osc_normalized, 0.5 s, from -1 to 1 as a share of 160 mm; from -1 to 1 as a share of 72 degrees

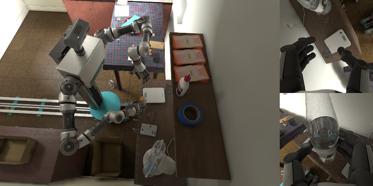R 561 -137 289, 54 75 -38, 81 -58 -1, 51, tips 0 -38 145, 23 31 146, 0 31 146, -23 31 146. L 511 32 398, 38 -25 -89, -83 33 -45, 59, tips 0 37 144, 23 -34 147, 0 -39 147, -23 -35 146. Base. Camera 672 -538 1370, -13 42 -90, 95 33 1

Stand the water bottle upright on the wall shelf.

[0.247, -0.391, 0.710, 0.004, -0.001, -0.142, 0.42, 0.000, 0.000, 0.000, 0.000, 0.000, 0.000, 0.000, 0.000, 0.000, 0.000, 0.000, 0.000, -0.005, 0.148, 0.006, -0.055, -0.078, 0.000, 0.13, 0.000, 0.000, 0.000, 0.000, 0.000, 0.000, 0.000, 0.009, 0.000, 0.000, 0.000, 0.000, 0.000, 0.000, 0.000]
